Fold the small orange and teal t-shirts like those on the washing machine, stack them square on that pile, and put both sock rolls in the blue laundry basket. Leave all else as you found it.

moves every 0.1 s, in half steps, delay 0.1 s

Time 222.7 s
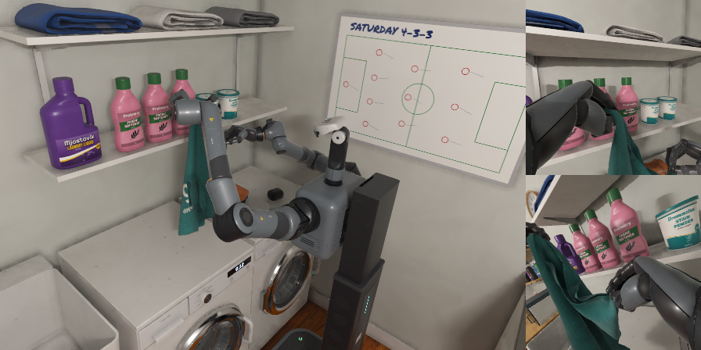C527 R473635595437540434423472557000t516550618i524554624m506558624r487552621e578679660 L443595562516561578566552446000t516451619i525440625m506444623r487447621e488640455

R521460521524508497500 L498520492497498505500
R520460519525510499500r500499500 L497518490497498505500
R518458518525510499500t505521488 L497518490497496505500
R517458516524512497500 L497516490495496505500
R516456514525514499500 L497516490495496505500
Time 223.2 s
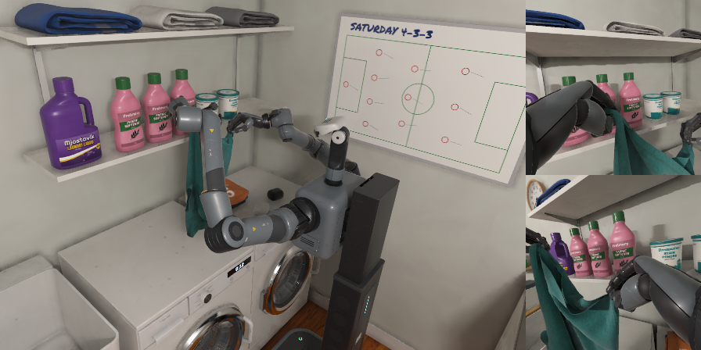C527 R478625601433555450427461555000t516550618i524554624m506558625r487551621e581665662 L442600559511563577565554446000t516451619i525440625m506444623r487447621e483649455

R514454513525514499500 L497516490498496507500
R513454511525514499500 L499516490498496507500
R513454509525514499500e502442491 L497516488496496507500
R511454509525514499500 L497514490496496507500
R509458508521512500500 L498512492
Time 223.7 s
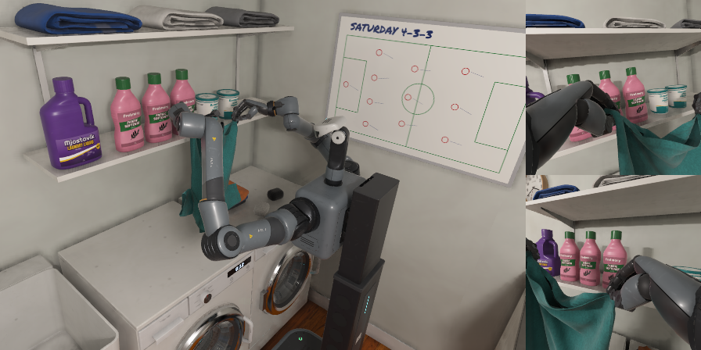C527 R482612606428565476434447554000t516551618i524554624m506558625r487551621e581648660 L440605556503566575564556447000t516451619i525440625m506444623r487447621e481657455

R505472505515508500500 L498510494499498502500
R502484501 L497504497499498502500
R501494502502502499500
hold
hold
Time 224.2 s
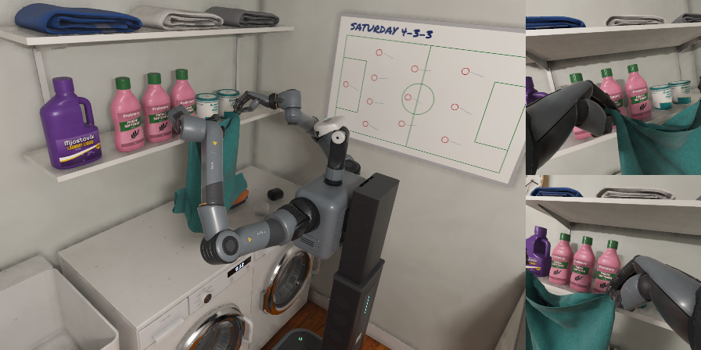C527 R483607607427567486437443552000t516551618i524554624m506558625r487551621e580644658 L440607555500567574563557448000t516451619i525440625m506444623r487447621e481659455

L502500499
hold
hold
hold
hold
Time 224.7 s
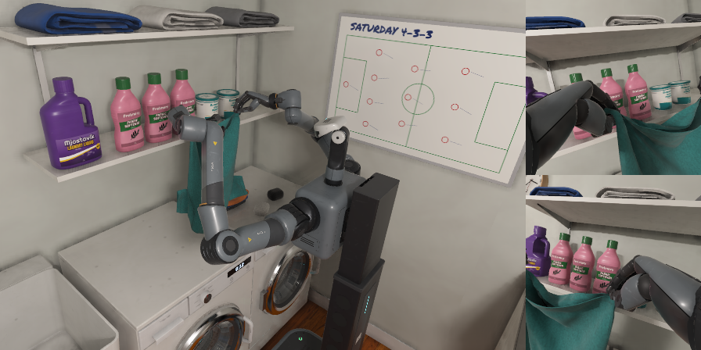C527 R483607607427567486437443552000t516551618i524554624m506558625r487551621e580644658 L440607555500567574563557448000t516451619i525440625m506444623r487447621e481659455

hold
hold
hold
hold
hold
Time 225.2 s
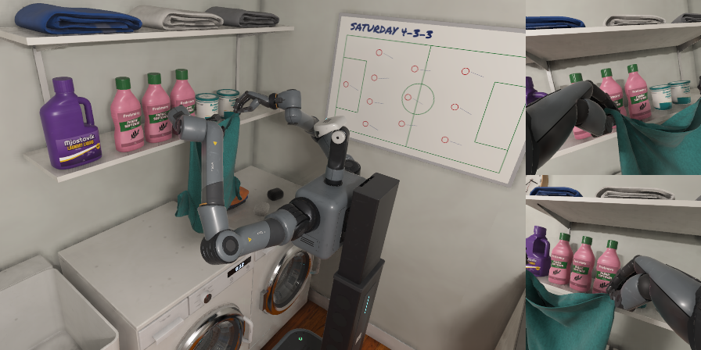C527 R483607607427567486437443552000t516551618i524554624m506558625r487551621e580644658 L440607555500567574563557448000t516451619i525440625m506444623r487447621e481659455

hold
hold
hold
hold
hold
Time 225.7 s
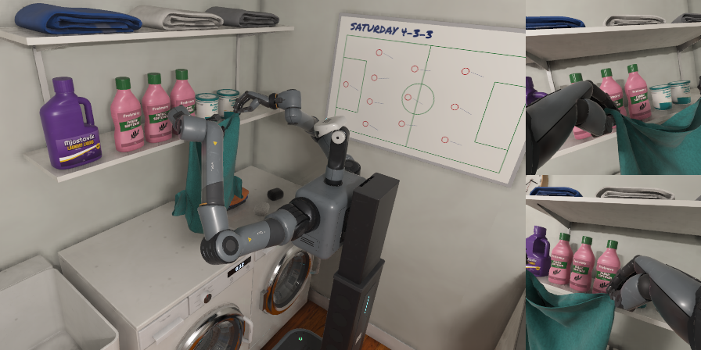C527 R483607607427567486437443552000t516551618i524554624m506558625r487551621e580644658 L440607555500567574563557448000t516451619i525440625m506444623r487447621e481659455

hold
R509500508 L507500509498500501500
R516500518501502498500 L513500517
R523498531501502496500 L522498527496498499500
R529498537500502494500 L528498532494496500500
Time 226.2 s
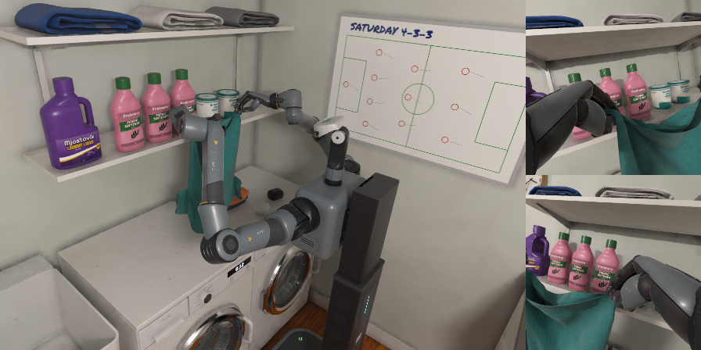C527 R484607609428568487437443552000t516551618i524554624m506558625r487551621e582644659 L441607557500568574563557447000t516451619i525440625m506444623r487447621e481658455

R532500541500502494500 L528498534494496500500
R532498539500504494500 L526498534494496500500
R532498539502504493500 L526500534494498500500
R529498537502502493500 L526500532494498502500
R530500539502502493500e540500503 L526500532494496502500
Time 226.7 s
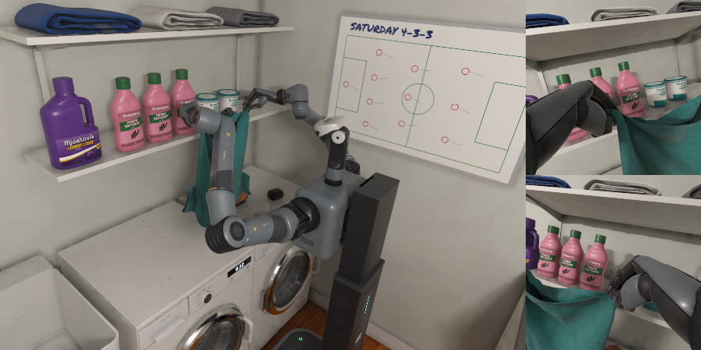C527 R492607619431572489435446554000t516551618i524554624m506558625r487551621e591646661 L448607566498572569565553446000t516451619i525440625m506444623r487447621e485647455

R530498539500504494500 L526498534494496500500
R532498539500504494500 L526498534494498500500
R532498539502504493500 L526498534494498500500
R530498539502504493500 L526500532496498499500
R530500539500502494500 L526500532494496500500
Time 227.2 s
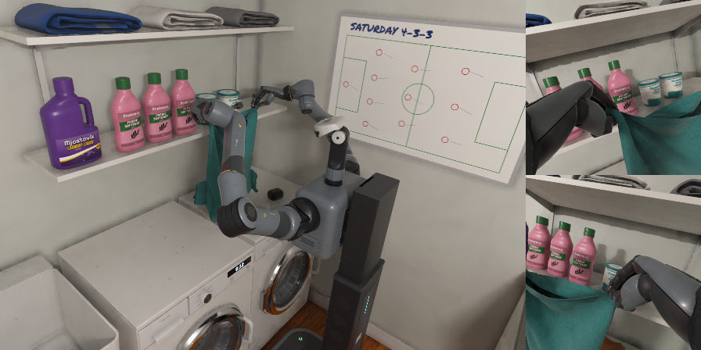C527 R501607630436576492433450555000t516551618i524554624m506558625r487551621e601646662 L455607575496576565566550445000t516451619i525440625m506444622r487447621e492633456

R530500539500502494500 L526500534494496500500e524456518
R530498539502504493500 L526498534494498502500e522462519
R526498532 L522500527496498501500
R517498522501502498500 L516498518498498501500
R507500510 L507498509
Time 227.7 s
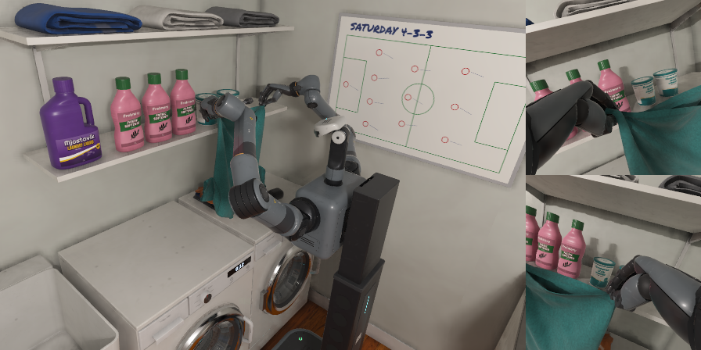C527 R509607641440579494432453556000t516551618i524554624m506558625r487551621e610648662 L462607584494580560568547444000t516451619i525440625m506445622r487447621e500621461

hold
R499500498
hold
hold
hold
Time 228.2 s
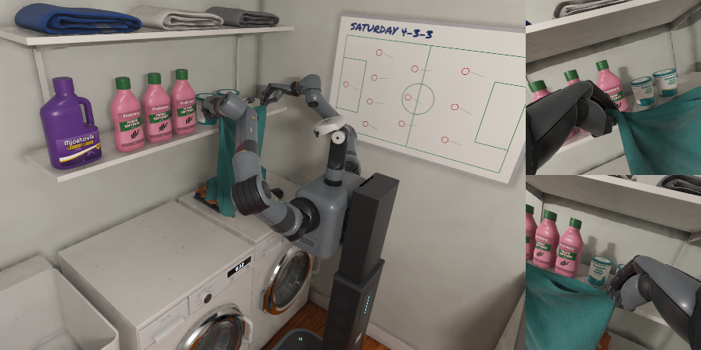C527 R510607642440580495432453556000t516551618i524554624m506558625r487551621e610648662 L462607584494580560568547444000t516451619i525440625m506445622r487447621e500620462

hold
hold
hold
hold
hold
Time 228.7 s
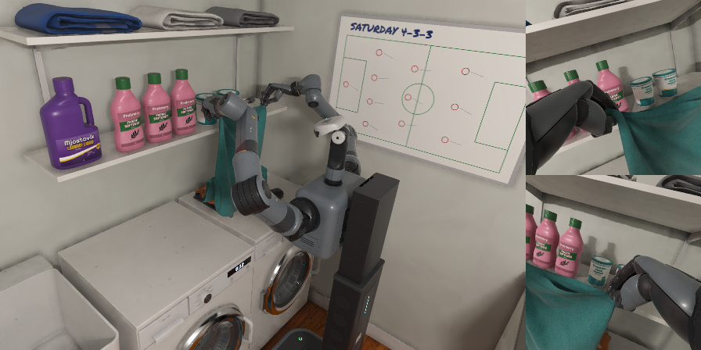C527 R510607642440580495432453556000t516551618i524554624m506558625r487551621e610648662 L462607584494580560568547444000t516451619i525440625m506445622r487447621e500620462

hold
hold
hold
hold
hold
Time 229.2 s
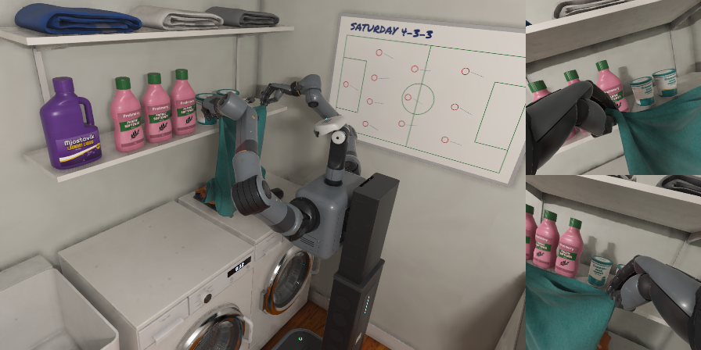C527 R510607642440580495432453556000t516551618i524554624m506558625r487551621e610648662 L462607584494580560568547444000t516451619i525440625m506445622r487447621e500620462

hold
hold
hold
hold
hold
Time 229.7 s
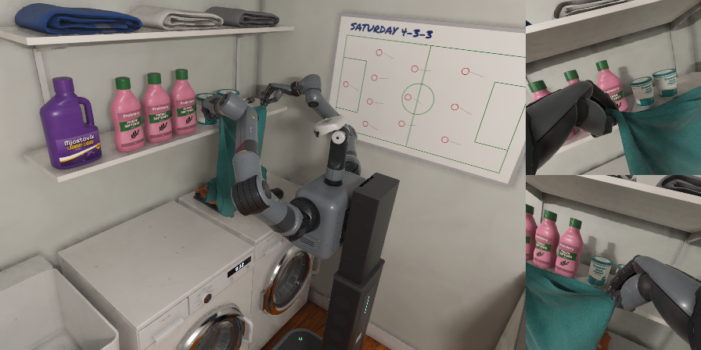C527 R510607642440580495432453556000t516551618i524554624m506558625r487551621e610648662 L462607584494580560568547444000t516451619i525440625m506445622r487447621e500620462

hold
hold
hold
hold
hold
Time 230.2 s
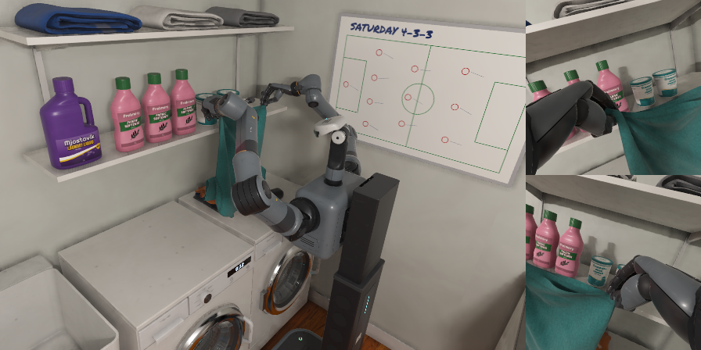C527 R510607642440580495432453556000t516551618i524554624m506558625r487551621e610648662 L462607584494580560568547444000t516451619i525440625m506445622r487447621e500620462

hold
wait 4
B499500499
B496500495
B489500486
B481500476
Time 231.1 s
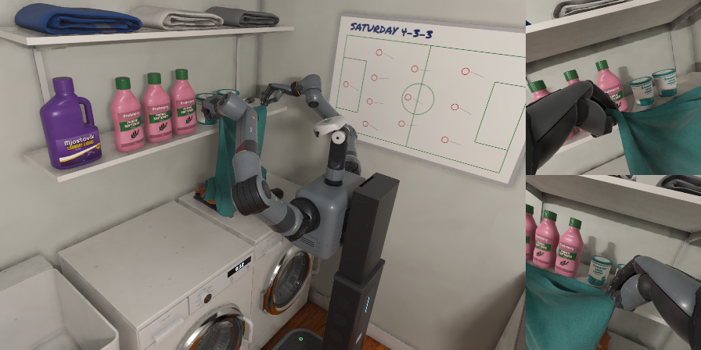C527 R511607642440580495432453557000t516551618i524554624m506558625r487551621e614648660 L463607585495580560568547443000t516451619i525440625m506445622r487447621e501620461

R510496497500500500500 L510496497 B473501466
B466501458
B460502451
R505498496 B454502445
L499500498 B448503437
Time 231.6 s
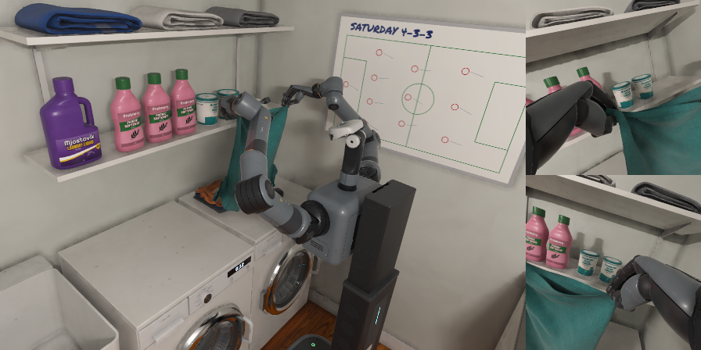C527 R537607640440580502440453565000t516551618i524554624m506558625r487551621e638648646 L482607590502580560560547435000t516451619i525440625m506444623r487447621e503620463

R505498495 B444504432
B440504427
L505498496 B436505425
B434505422
B434505421
